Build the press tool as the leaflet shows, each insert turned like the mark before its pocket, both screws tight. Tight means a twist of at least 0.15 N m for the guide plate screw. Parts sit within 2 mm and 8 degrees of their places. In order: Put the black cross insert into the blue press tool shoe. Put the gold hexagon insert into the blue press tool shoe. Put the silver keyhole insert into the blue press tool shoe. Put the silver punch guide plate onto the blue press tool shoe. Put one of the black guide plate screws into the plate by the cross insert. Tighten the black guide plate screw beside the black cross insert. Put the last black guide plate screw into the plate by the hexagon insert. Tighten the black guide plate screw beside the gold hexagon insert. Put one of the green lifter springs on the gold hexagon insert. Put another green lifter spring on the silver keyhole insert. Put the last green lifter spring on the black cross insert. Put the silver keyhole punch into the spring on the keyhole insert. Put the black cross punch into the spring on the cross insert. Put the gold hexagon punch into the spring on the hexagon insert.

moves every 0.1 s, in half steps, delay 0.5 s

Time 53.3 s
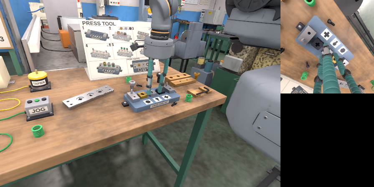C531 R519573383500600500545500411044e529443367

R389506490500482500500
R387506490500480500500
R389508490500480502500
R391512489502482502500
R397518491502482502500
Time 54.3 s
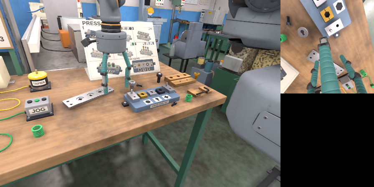C531 R476570379501600500566499425092e506452355

hold
hold
hold
hold
R500510500500498500500
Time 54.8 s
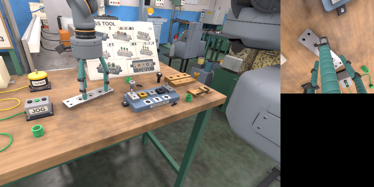C531 R458576377500600500574500432092e496464353

R500522500
R500528500
R500528500
R500518500
R500510500
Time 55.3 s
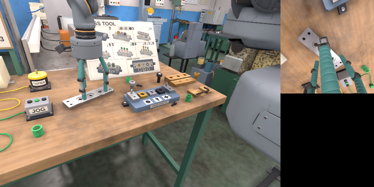C531 R458576377499600500574500432092e496464353

hold
hold
R500500500500500500473
hold
hold
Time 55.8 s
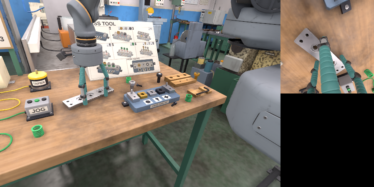C531 R458582377500600500574500433092e495468354

hold
hold
hold
hold
hold
